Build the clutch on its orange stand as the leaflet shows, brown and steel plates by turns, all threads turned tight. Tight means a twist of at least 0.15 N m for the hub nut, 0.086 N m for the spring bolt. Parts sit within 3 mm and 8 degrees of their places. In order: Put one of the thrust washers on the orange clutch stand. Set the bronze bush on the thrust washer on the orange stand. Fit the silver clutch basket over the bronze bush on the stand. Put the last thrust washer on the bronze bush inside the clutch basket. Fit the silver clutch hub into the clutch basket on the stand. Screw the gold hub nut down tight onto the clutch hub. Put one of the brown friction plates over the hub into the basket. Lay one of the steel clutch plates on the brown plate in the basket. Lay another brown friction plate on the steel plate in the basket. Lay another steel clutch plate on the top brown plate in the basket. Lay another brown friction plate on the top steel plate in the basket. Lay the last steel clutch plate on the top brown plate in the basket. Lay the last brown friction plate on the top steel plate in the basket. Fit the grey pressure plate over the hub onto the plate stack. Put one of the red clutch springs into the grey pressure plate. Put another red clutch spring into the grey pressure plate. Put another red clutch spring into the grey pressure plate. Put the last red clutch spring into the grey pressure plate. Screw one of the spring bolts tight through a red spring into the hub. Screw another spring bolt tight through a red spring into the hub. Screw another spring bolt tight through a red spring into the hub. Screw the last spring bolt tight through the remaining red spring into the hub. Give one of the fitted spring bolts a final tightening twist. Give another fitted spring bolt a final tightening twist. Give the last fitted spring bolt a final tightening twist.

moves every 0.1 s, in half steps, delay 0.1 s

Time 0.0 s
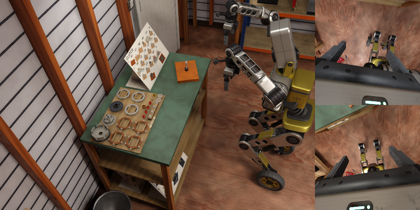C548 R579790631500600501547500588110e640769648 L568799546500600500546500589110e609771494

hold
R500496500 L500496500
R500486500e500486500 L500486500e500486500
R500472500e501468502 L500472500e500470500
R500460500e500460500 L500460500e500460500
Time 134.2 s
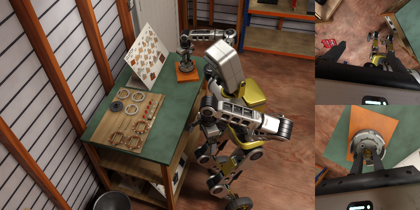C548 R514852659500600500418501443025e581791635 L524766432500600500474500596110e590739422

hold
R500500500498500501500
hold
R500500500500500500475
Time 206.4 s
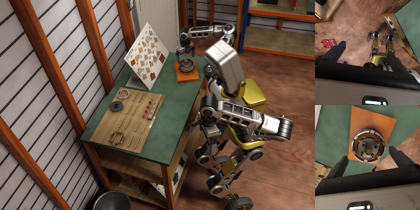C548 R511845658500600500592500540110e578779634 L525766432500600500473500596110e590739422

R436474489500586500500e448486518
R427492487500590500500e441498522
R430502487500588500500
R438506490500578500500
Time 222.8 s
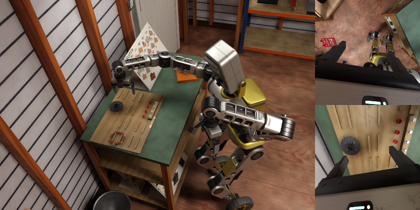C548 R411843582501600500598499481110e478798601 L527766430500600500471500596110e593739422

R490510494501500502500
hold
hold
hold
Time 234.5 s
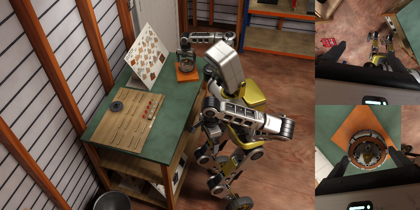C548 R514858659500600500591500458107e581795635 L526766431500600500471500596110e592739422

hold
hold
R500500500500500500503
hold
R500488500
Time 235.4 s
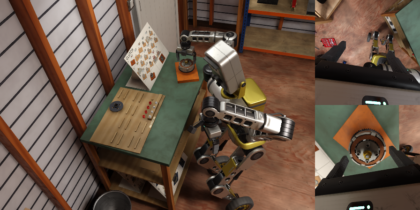C548 R514850659500600500591500458110e581794635 L526766431500600500471500596110e592739422

R500472500
R500482500
hold
hold
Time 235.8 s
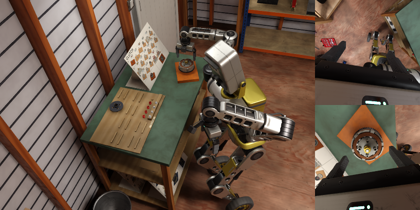C548 R514845659500600500591500458110e581793634 L526766430500600500471500596110e592739422

hold
R476486495500506500460
R451474491500512500460
R426482485500520500460
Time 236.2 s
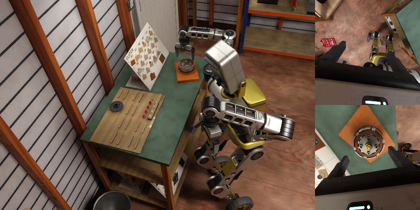C548 R509842658500600500589500454074e577791637 L526766430500600500471500596110e592739422

R411494482500530500466e423504531
R404500482500534500500
R403502480500532500500
R413502481502528499500
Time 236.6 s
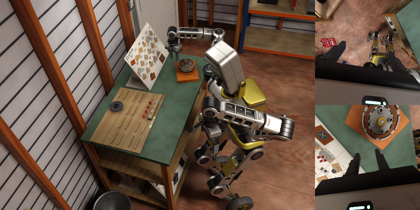C548 R488842653501600499575499434040e559792642 L526766431500600500471500596110e592739422

R424502484502526499500
R437504488501522502500
R448508491501518502500
R464512493
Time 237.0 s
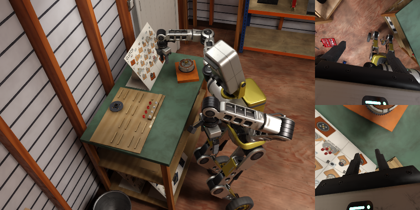C548 R474843650501600500563499422040e545793644 L526766431500600500471500596110e592739422

R478514494
R489508497
hold
hold
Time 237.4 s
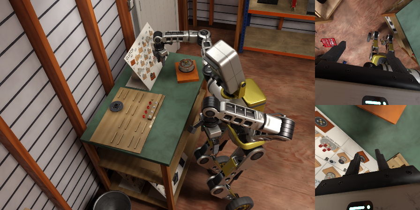C548 R470844649501600500562500422040e542794643 L526766431500600500471500596110e592739422

hold
B500500503
B500500513
B500500527
R499500498 B500500540
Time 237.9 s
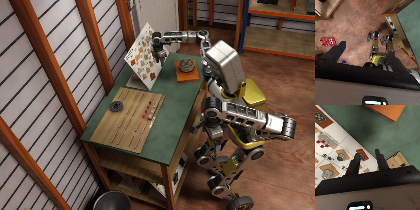C548 R465844645500600500566500425040e537794642 L530766429500600500467500595110e596739423

L502500499 B500500551
R499500498 L502500499 B500500560
R499500498 L502500499 B500500567
B500500571
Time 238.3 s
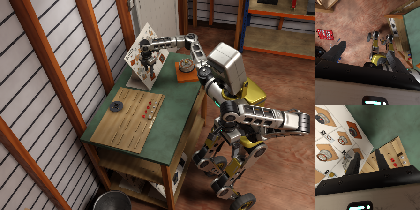C548 R444844623500600500578500437040e515794634 L547766422500600500451500587110e613739428

B500500573
R500500500 B500500571
B500500566
B500500559
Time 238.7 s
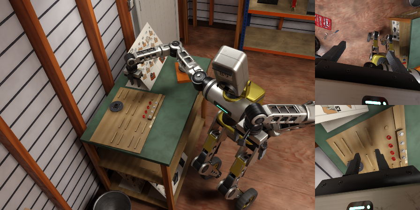C548 R425844593501600500590500456040e492794618 L569766419500600500433500575110e632739439

B500500549
R501500502 B500500538
B500500525
R501500502 L498500501 B500500511
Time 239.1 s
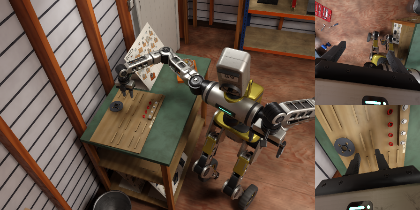C548 R417844574500600500594500467040e481794607 L581766419500600500425500566110e642739447

R500500504
hold
hold
L499500498
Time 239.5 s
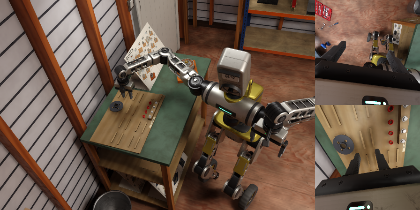C548 R417844574500600500595500467040e481793607 L581766419500600500425500566110e642739447

hold
L500500500
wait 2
R477518509
R452536521
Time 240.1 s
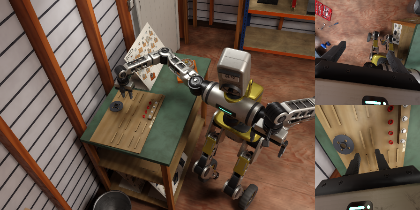C548 R416845575500600500595500467040e480794607 L581766419500600500425500566110e642739447

R435548528
R428554531
R429552530
R437548527
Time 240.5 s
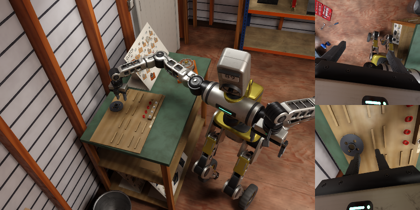C548 R402856580501600500595499467040e470798598 L581766419500600500425500566110e642739447

R450544522
R464542514501502502500
R479536508
R490528503501500502500
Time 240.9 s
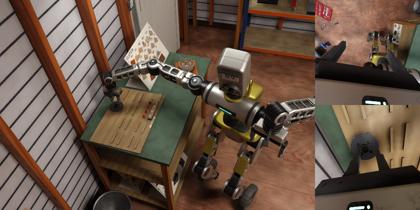C548 R392865584501600500594499467040e463802590 L581766419500600500425500566110e642739447

R497514502
R500504500
hold
hold
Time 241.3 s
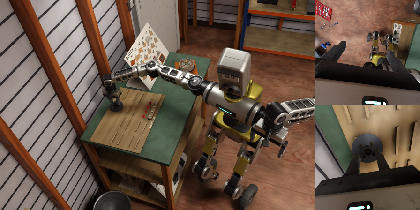C548 R392868585500600500594500467040e462802589 L581766419500600500425500566110e642739447

R500514500
R500528500500498500500
R500528500
R500520500
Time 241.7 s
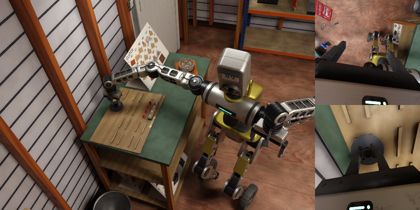C548 R392872585500600500595500468040e462803589 L581766419500600500425500566110e642739447

R501510502
hold
R500500500
hold
R500500500500500500460
hold
